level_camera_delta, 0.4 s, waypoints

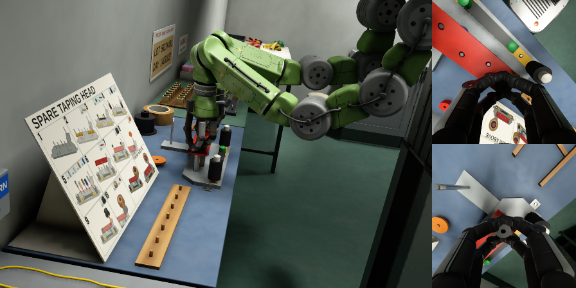R 28 436 1298, 0 100 -1, 81 0 59, 0, tips 19 -3 144, 18 3 144, -18 1 144, -18 -5 145. L 6 436 1122, 0 100 0, 55 0 -84, 0, tips 19 2 144, 18 -5 145, -18 -2 144, -18 4 145. Base. Camera 525, 5 35 93, 99 -13 0

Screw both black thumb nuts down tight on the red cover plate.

R499499500500597500500t499508496i500486493m500485491r500515492 L500499500500595501500t499490495i500517491m500514492r500483491 B500500500
